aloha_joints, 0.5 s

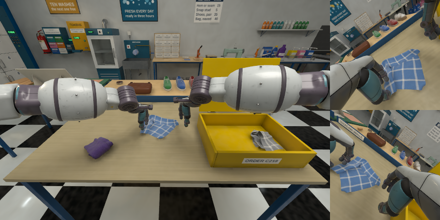R joints 134 42 -107 107 61 -62 70, 801 -109 116, 1 -1 -100, 100 9 1, 44, tips 21 26 153, 34 90 155, 9 90 155. L joints 130 42 -107 103 -122 58 -112, 823 125 67, -1 0 -100, -100 9 1, 27, tips 22 -33 153, 33 -80 155, 9 -82 154. Torso joints 366. Base. Head 0 32. Camera 246 0 519, 85 0 -52, 0 -100 0
[2.261, 0.739, -1.874, 1.791, -2.121, 1.014, -1.961, 0.23, 0.022, -0.033, 0.153, 0.033, -0.080, 0.155, 0.009, -0.082, 0.154, 2.345, 0.739, -1.874, 1.868, 1.057, -1.083, 1.216, 0.37, 0.021, 0.026, 0.153, 0.034, 0.090, 0.155, 0.009, 0.090, 0.155, 0.366, 0.000, 0.000, 0.000, -0.001, 0.550]

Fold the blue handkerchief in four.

[2.215, 0.725, -1.899, 1.771, -2.184, 0.974, -1.921, 0.09, 0.022, -0.041, 0.153, 0.033, -0.069, 0.155, 0.009, -0.074, 0.154, 2.343, 0.739, -1.874, 1.867, 1.057, -1.082, 1.216, 0.37, 0.021, 0.026, 0.153, 0.034, 0.090, 0.155, 0.009, 0.090, 0.155, 0.367, 0.000, 0.000, 0.000, -0.003, 0.550]
